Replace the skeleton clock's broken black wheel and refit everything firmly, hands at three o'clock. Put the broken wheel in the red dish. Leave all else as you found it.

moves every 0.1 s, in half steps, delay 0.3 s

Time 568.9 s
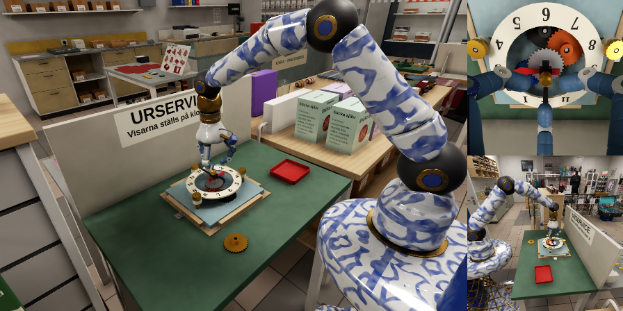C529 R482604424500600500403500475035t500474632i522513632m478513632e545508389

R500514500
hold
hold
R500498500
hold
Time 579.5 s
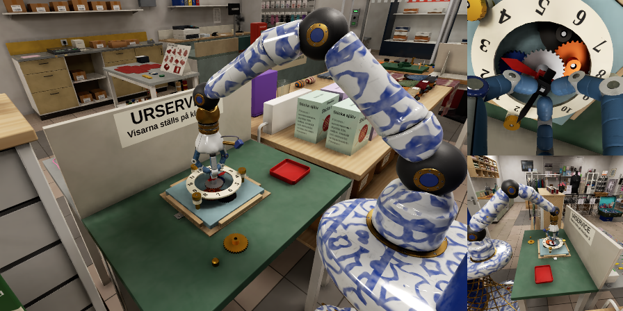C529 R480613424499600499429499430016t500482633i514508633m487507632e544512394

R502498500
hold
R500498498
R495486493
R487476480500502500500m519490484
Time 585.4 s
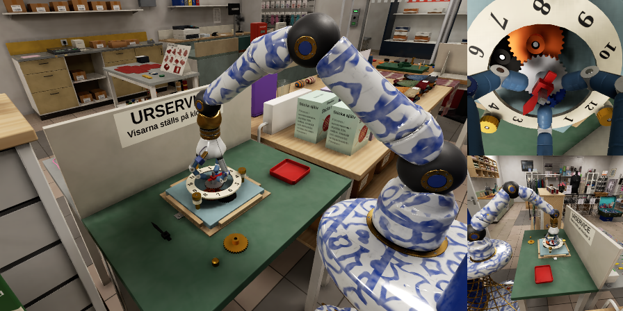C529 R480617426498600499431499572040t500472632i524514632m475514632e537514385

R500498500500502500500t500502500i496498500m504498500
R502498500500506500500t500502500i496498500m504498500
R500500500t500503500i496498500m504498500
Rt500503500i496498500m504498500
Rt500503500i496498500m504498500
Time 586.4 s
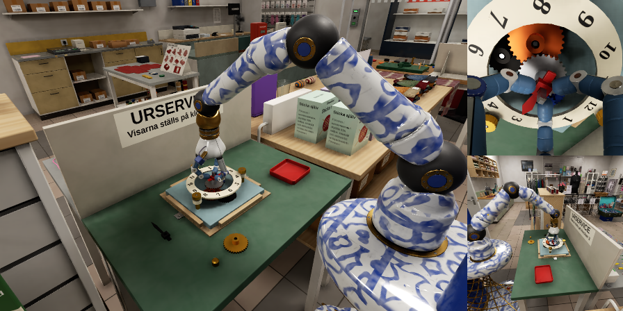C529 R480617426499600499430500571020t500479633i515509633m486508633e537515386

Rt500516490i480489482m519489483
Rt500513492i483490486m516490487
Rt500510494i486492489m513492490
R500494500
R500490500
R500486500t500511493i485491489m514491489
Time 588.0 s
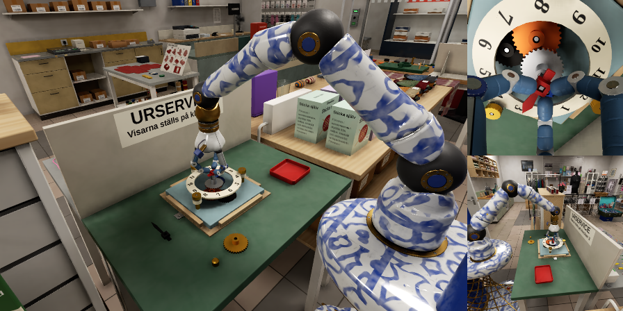C529 R480612426499600499430500571016t500481633i513508632m487507632e539512385

R502500500
hold
R502498500
R507486493
R518476483
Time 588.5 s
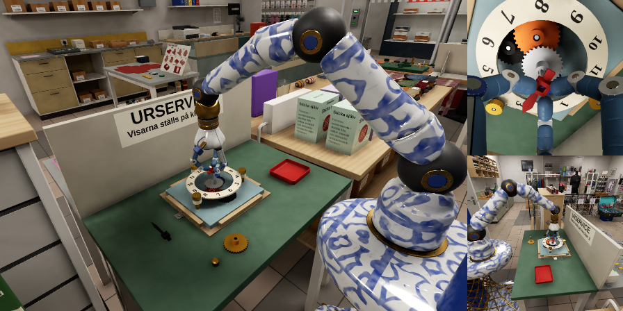C529 R480610426499600499430500571016t500481633i513508632m487507632e539512385

R543482462
R562494441t500515488m518489485
R575510429498500498500
R579522426
R579528426
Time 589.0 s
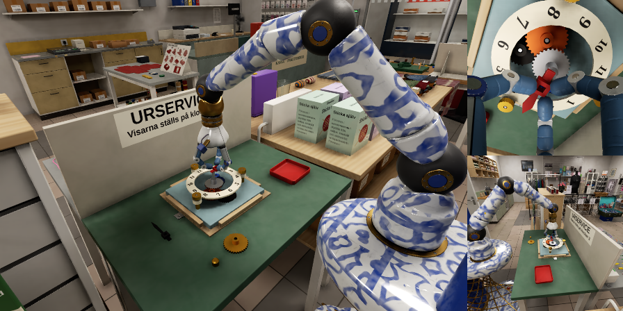C529 R483607423499600499430500571016t500481633i513508632m487507632e544507382

R577534427
R573544431498502498500
R566556438t500514489i484491487m516491487
R548568455i483490486m517490486
R530572472t500515488i482489485m518489485
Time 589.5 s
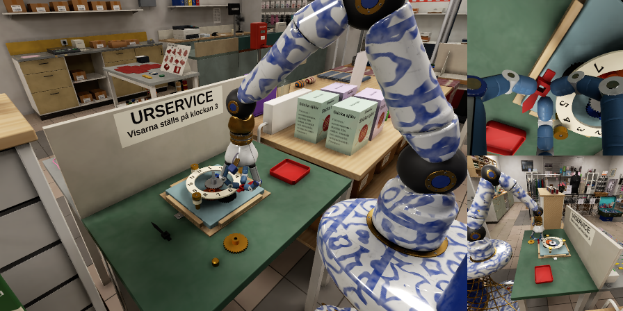C529 R506613402499600499430500571016t500481632i513508632m487508632e557496373

R514560488500500498500
R505540495
R500526498
R500518500t500512491i486492490m513492490
R500510502t500511491i487492490m512492490
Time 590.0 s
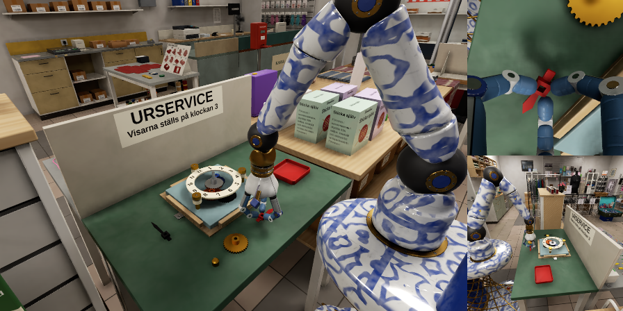C529 R517629392500600498430501572016t500482632i513508633m487508632e552498373

hold
Rt500513490i486491489m514491489
Rt500514489i484490487m516490487
Rt500511492i487493491m512492491
R500500500t500503498i496498498m504498498
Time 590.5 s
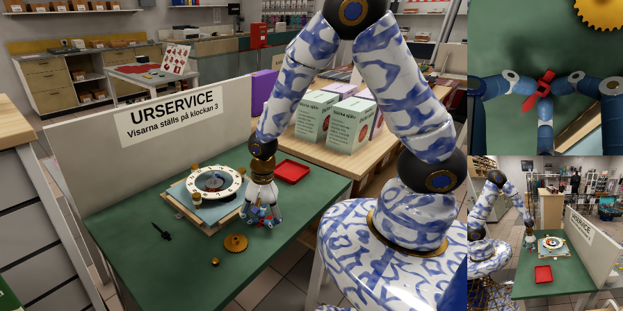C529 R517634392501600498430502572017t500481632i513508632m487508632e549501374

R500498500t500499500i501500500m499500500
Rt500498500i501501500m499501500
Rt500497500i502501500m498501500
Rt500496500i504502500m496503500
Rt500492500i509505500m491505500
Ri510505500m490505500
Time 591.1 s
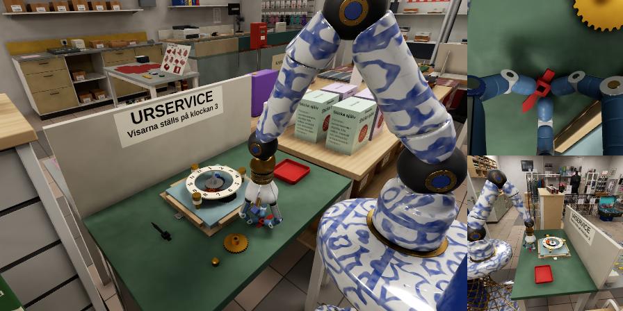C529 R517634392501600498430502572018t500480632i514508632m487508632e549500374

R500496500
R500480500i504502500
R500464502500502500500t500499501
R500460502500514500500t500500501
R499464506500530498500
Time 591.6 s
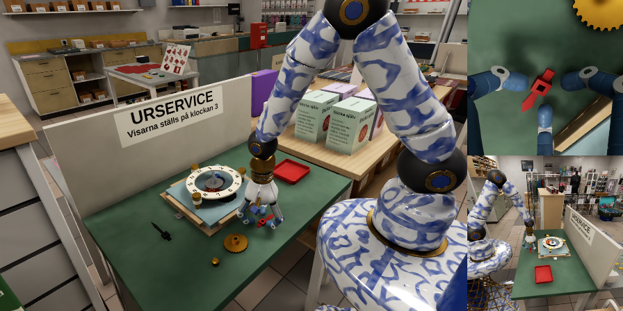C529 R517633392501600498430502572039t500472632i524513632m476513632e550500374

R495466519500558498500
R490466532502582500500
R488468542502594500500e498500482
R487472550502600500500
R484476557502604500500
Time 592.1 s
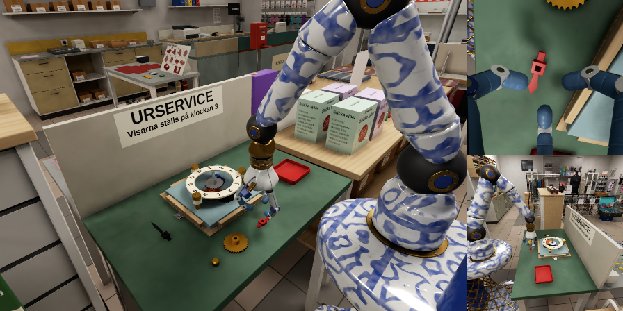C529 R517624394501600498449502586041t500471633i525514632m476514632e556496370

R484478559502604500500
R484480559502604498500
R484482559502604500500
R484484559504604499500
R484486561504604499500
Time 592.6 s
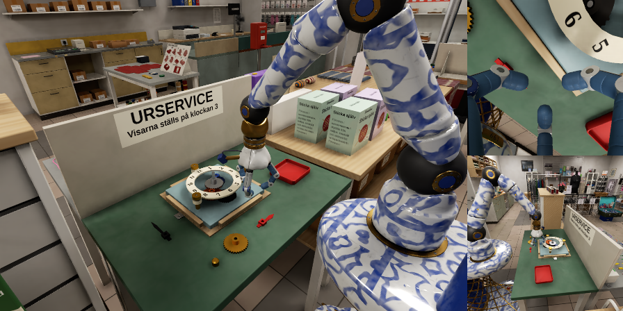C529 R513617407500600498539502592041t500472633i525514632m476514632e553498368

R484490559502604500500
R486492557502604502500
R485496555502604502500
R487500548502602502500
R487506540502594500500
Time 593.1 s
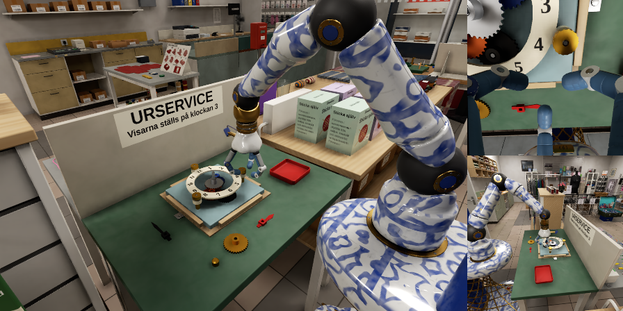C529 R508613425500600498600500509041t500472633i525514632m476514632e543504368

R492510529502580500500
R496516517500556502500
R499520506500530502500
R500524502500512500500
R500524500
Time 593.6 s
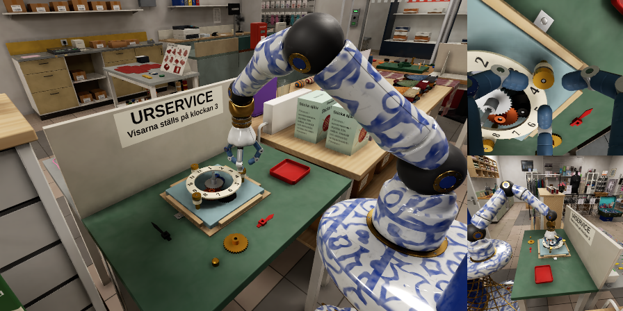C529 R505614435499600499573500432041t500472633i525514632m476514632e533514370

R500516500
hold
hold
Rt500501500i499500500
R500500500502504500500t500506500i496498500m504498500
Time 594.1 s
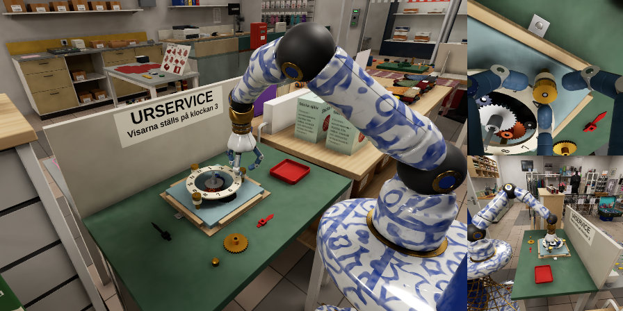C529 R504619436499600499567500425041t500472633i525514632m476514632e531517371

R500500498502508500500
R499502496500508500500i496498500
Rt500503500i496498500m504498500
R500500500i496498500m504498501
Rt500503499i496498500m504498500
Rt500503500i496498500m504498500
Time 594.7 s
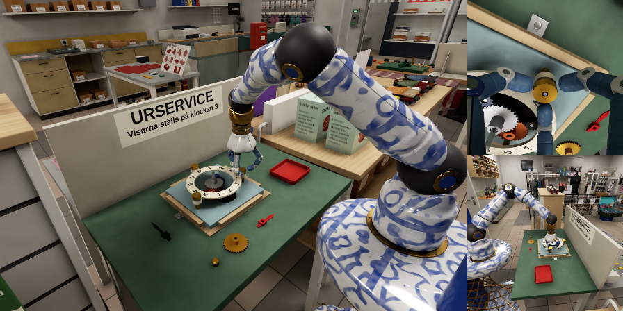C529 R504619435499600500563500423032t500477633i521512632m479512632e530517370

Rt500504500i496498500m504497500
Rt500499500i500499500m504498500
Rt500503497i495497496m505497496
Rt500509493i487492490m513493490
Rt500511493i484491488m514492488
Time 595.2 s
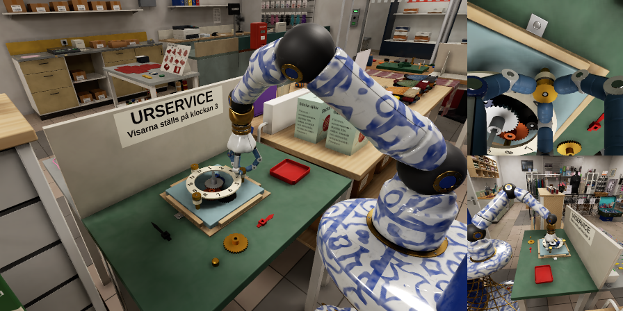C529 R504619435499600499563500422022t500481633i517510633m484509633e530517370

R500498500500486500500i485492490m514492490
R500498500500464500500
R500498500500434500500
R500500500500408500500
R500500500500396500500t500510494i485491489m515492489
R500500500500392500500t500512493i483490487m517491487
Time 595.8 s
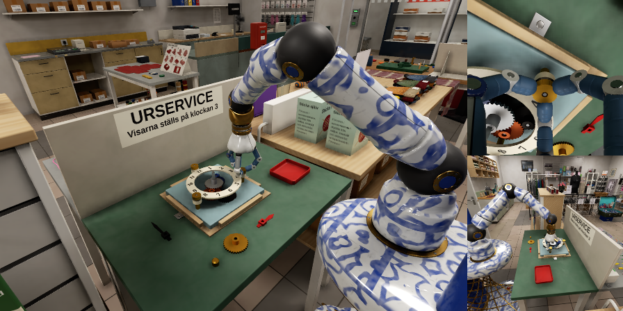C529 R504620435499600499572500431020t500481632i515509632m485508632e531516371

R500500500500392500500t500513492i481489485m519490485
R500500500500392498500t500514491i480489484m520489484
R500500500500392498500
R500502500500392500500
R502502500498390500500
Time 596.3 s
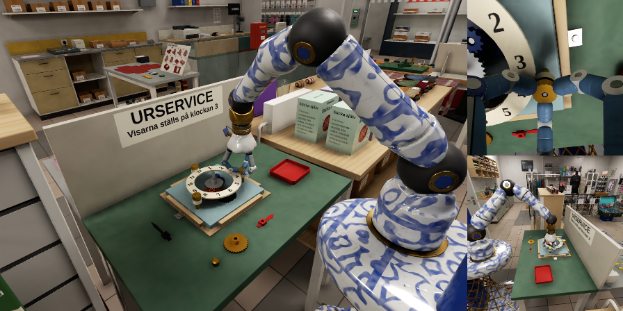C529 R504619435499600500599501517020t500482632i515509632m485508632e537511377

R502502500498390500500
R502502500498392500500
R502502500500392498500
R502502500500392498500
R502502500500392500500
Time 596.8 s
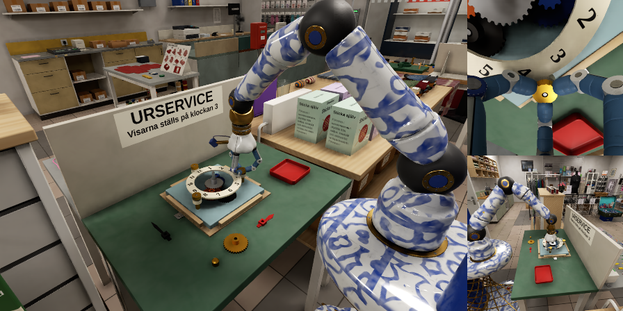C529 R504619435499600500537500593020t500482631i516509632m485509632e543508384

R502502500498392500500
R502502500498392500500
R502502500500392500500
R502502500500390500500
R500504500500390498500
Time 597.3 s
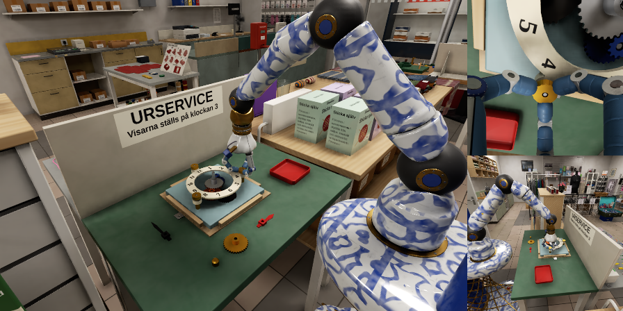C529 R504619435499600500441499581020t500482631i516509632m485509632e549506391

R500504500500392500500
R500502500500392500500
R500502500500392500500
R500502498500392500500
R500502498500392500500
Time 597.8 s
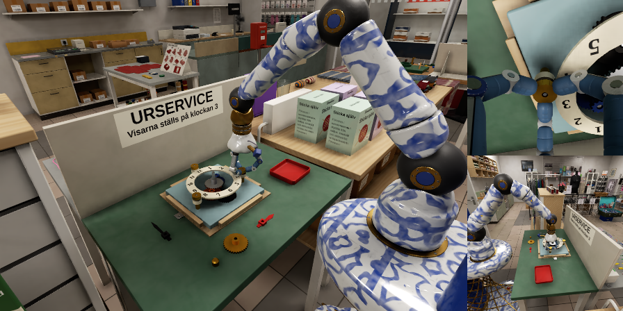C529 R504619436498600500400498493020t500482631i515509632m485509632e554506398

R500502498500392500500
R500502498500390500500
R500504498498390500500
R500502498498392500500
R500502498500392502500
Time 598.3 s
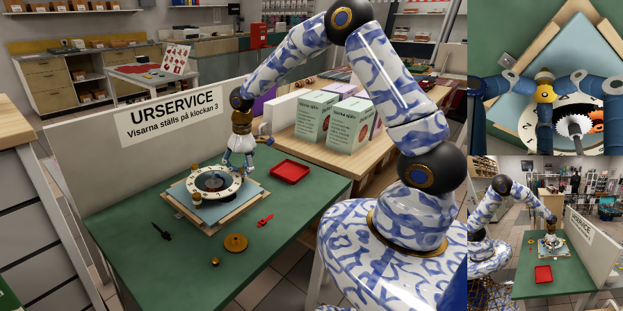C529 R504619436499600500453499412020t500482632i515509632m485508632e560507404

R500502498500392502500m520489483
R500502498500392502500
R500502498500392500500
R500502498500420500500
R500502498498462500500
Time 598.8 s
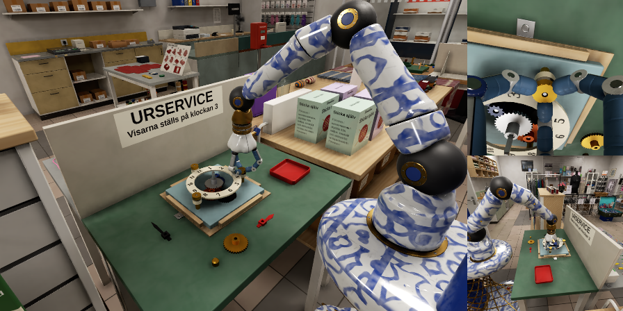C529 R504619436499600500542500409020t500482632i516509632m485508632e565510411

hold
hold
Rt500513492i481490485m519489483
R500502498500508502500t500506497i490494494m510494493
R500502498500512502500t500499500i499500500m501500500e505502503
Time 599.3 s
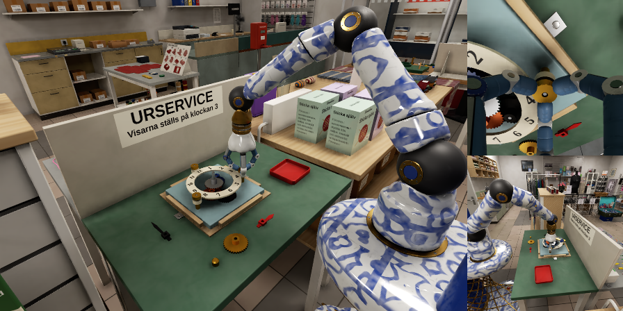C529 R504619436500600499589500455020t500482632i516509632m485509632e568512416

R500502498498514500500i501500500m499500500
R500502500498518500500t500498500i501501500m498501500e503504506
R500502500500534500500t500498500i501502500m498501500
R500500500500552500500t500497500i502502500m497501500
R500500500500578498500t500494500i506505500m493504500
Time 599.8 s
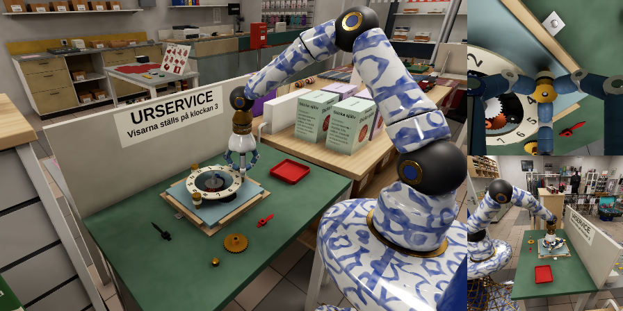C529 R504619436499600499586501449022t500480632i517509632m485509632e569512416

R500500500498600498500
R500500500498612498500i504503500
R502498500500614498500i501501500
R500498500500614498500
R500498500500612498500
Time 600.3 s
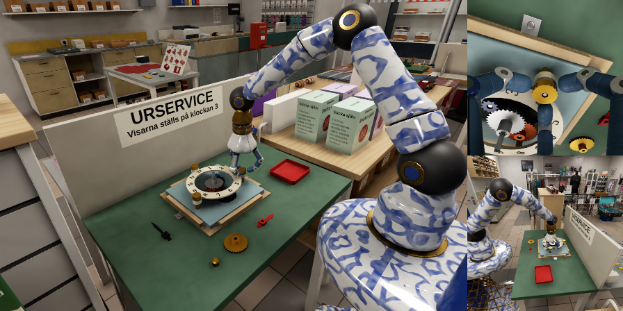C529 R504619436499600499553500415032t500475632i521512632m479512632e566510413

R500500500500614498500
R500500500500614498500
R500498500500612498500
R500498500500612498500
R500500500500614498500
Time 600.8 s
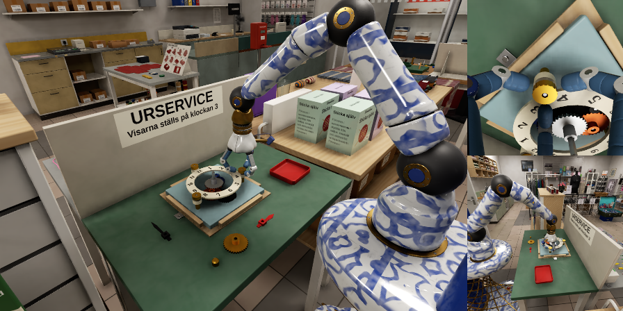C529 R504619436499600499443499418038t500473632i523514632m476514632e561507405

R500500500500614500500
R500498500500614500500
R502498500500612500500
R500500502500612498500
R500500500498614498500
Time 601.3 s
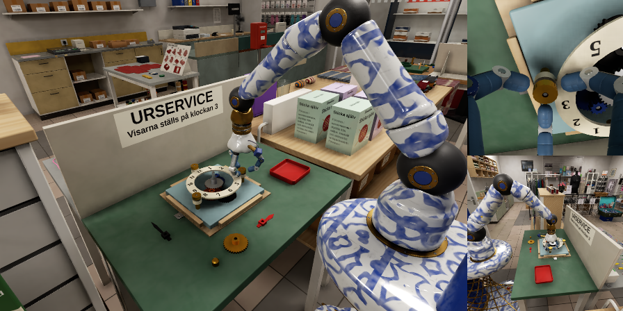C529 R504619436499600499401499510038t500473632i523514632m476514632e555506399

R500498500500614500500
R502498500500612500500
R500498500500612500500
R500500502500614498500
R500500500500614498500
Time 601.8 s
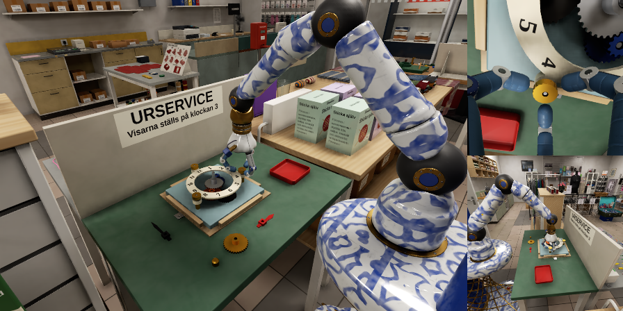C529 R504619436499600499460500592038t500473632i523514632m476514632e550506392

R500500500500614500500
R500498500502614500500
R500498500502612500500
R500498500500612500500
R500498500500612500500
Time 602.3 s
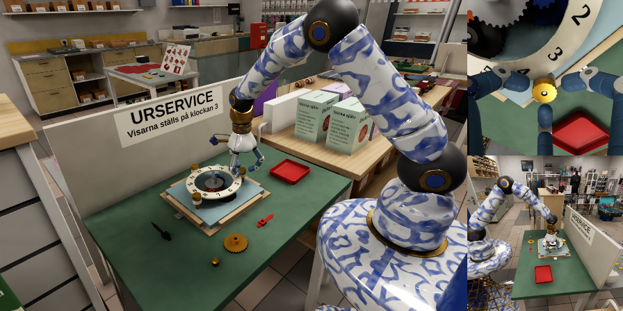C529 R504619436499600499551502586038t500473632i523514632m476514632e544508386

R500500500500614500500
R500500500500614500500
R500498500500614500500e471520468
R500498500500604500500
R500500500500566500500
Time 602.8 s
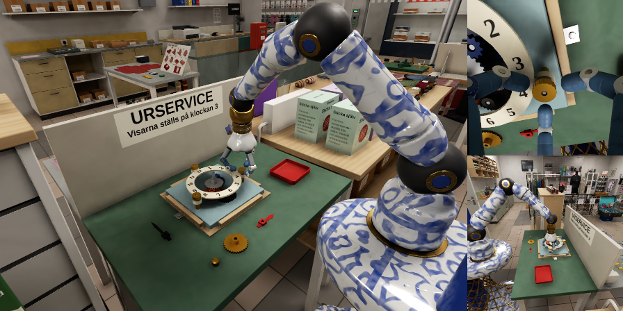C529 R504619436498600499599501487038t500473632i523514632m476514632e539510379

R502500500
hold
hold
R500500500500500498500t500503500i498498500m502499500
R498504500500506498500t500505500i496497500m504498500
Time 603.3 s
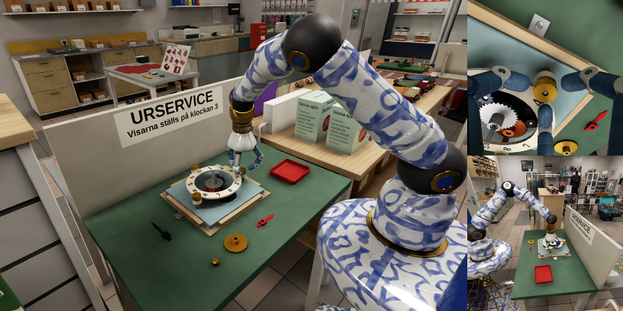C529 R504618436498600499566500425038t500473632i523514632m476514632e534514373

R498508498502508498500
R500506498502506500500t500503500i496498500m504498500
R500502498500502500500t500502501i496498500m504497500
Rt500502500i496498500m504497500
R500500500500492500500t500503500
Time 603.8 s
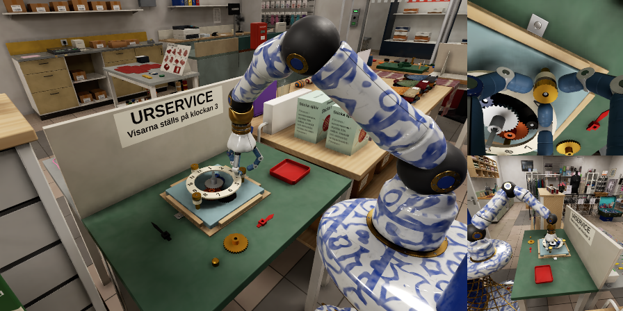C529 R504619436500600499563500422031t500477632i520512632m479512632e533515373

R500500500500456500500t500501499i498499499m502499499
R500500500498418500500t500504497i493496495m507496495
R500500502498398500500t500508494i487492490m513493490
R500498500500394500500t500511494i485489488m515492489
R500498500500394500500t500509494
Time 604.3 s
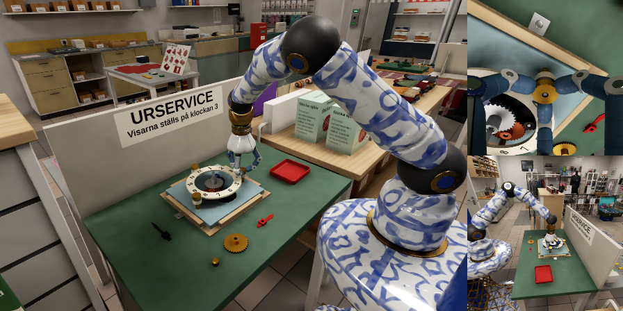C529 R504620435500600500572500431023t500480632i517510633m483509633e534514374

R500498500500394500500t500509495i487490490m513493491
R500498500500394500500t500508496i488490491m512493492
R498498500500394500500t500507496i489491492m511493493
R498500500500394500500i490491492m510494493
R500500500500394500500t500506497i491492493m509494494
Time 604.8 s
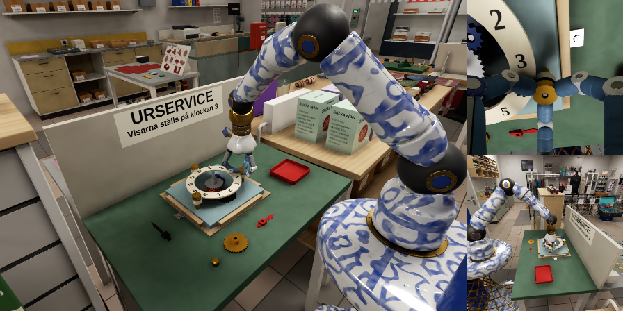C529 R504620435499600500598501520019t500482631i515510631m485509631e539510380

R500500498498394498500t500505497m509495494
R500500498498394498500i492492494m508495495
R500500498498394500500
R500502498500396502500i493492494
R500502498500394500500t500505497
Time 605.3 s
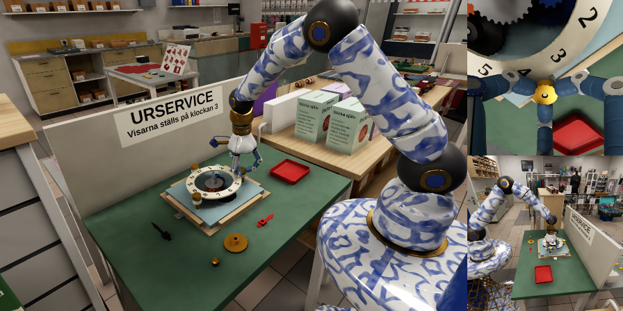C529 R504620436499600500546500589020t500482631i515510631m485508631e545508387

R502502498498394500500m508496495
R502502498498394500500
R502502498498394500500
R502502498500394500500
R502502498500394500500
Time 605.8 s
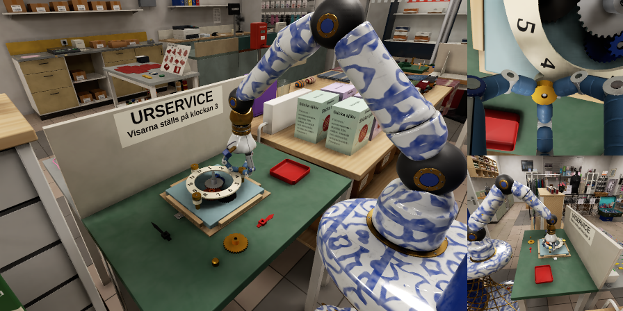C529 R504619436499600500443500582020t500481631i515509631m485508631e551507394

R504502497498396500500
R504502497498396500500t500506497i492492494m508495495
R502500500500394500500
R502500500500394500500
R502502500498394500500
